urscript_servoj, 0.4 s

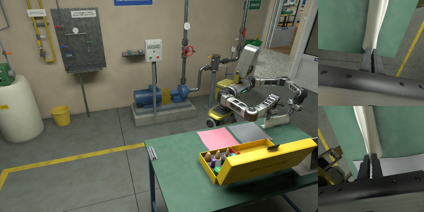R joints 88 20 -81 108 -84 90 24, 347 13 102, -10 15 -98, 89 -42 -15, 7. L joints 95 45 -91 93 -77 99 -66, 442 213 99, -19 -3 -98, -89 43 16, 5. Torso joints 367. Base. Camera 845 -1603 1037, -66 57 -49, 66 75 -2
servoj([1.5325, 0.3409, -1.4101, 1.8774, -1.4574, 1.5700, 0.4187]) # right
rq_move(240) # right
servoj([1.6568, 0.7844, -1.5857, 1.6180, -1.3436, 1.7214, -1.1580]) # left
rq_move(244) # left
set_torso([0.367])
set_base([0.000, 0.000, 0.0000])

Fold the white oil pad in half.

servoj([1.4728, 0.3738, -1.4119, 1.7931, -1.4353, 1.5501, 0.3002]) # right
rq_move(237) # right
servoj([1.6232, 0.6729, -1.6123, 1.4547, -1.3407, 1.7576, -1.2061]) # left
rq_move(250) # left
